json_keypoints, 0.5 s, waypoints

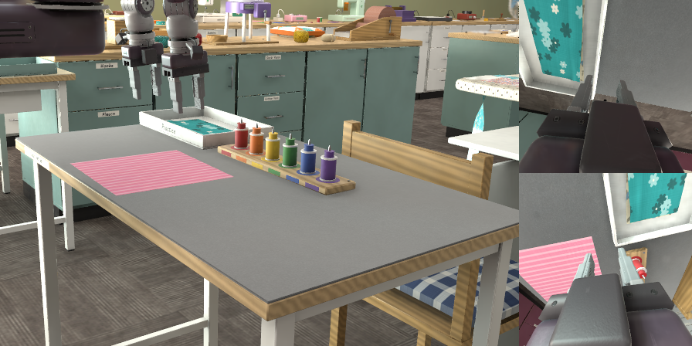R 425 38 106, 9 -1 -100, 100 -3 9, 46. L 430 252 105, 9 0 -100, -100 3 -9, 46. Base. Camera -353 -1255 378, 58 76 -28, 80 -60 3
{"right": {"points": [414.4, 38.6, 225.8, 392.3, 38.8, 103.4, 457.8, 37.0, 109.2]}, "left": {"points": [419.1, 252.1, 224.9, 397.4, 253.3, 102.4, 462.9, 251.5, 108.5]}, "base": [0.0, 0.0, 0.000]}

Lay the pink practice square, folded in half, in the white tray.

{"right": {"points": [301.5, -115.7, 215.7, 268.5, -114.3, 95.7, 334.2, -117.2, 95.6]}, "left": {"points": [309.9, 101.1, 215.9, 277.8, 102.5, 95.7, 343.5, 99.4, 96.1]}, "base": [0.0, -0.1, 0.000]}
